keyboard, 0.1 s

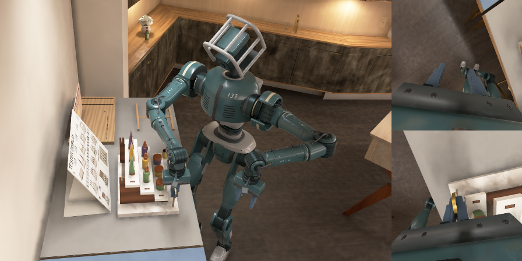R 21 1106 1088, 0 100 -1, -98 -1 -17, 6. L 302 1039 1007, 0 100 0, -81 0 59, 54. Base. Camera 1188, 6 58 82, 99 -10 0

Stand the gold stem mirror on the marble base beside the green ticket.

R> f3 x6
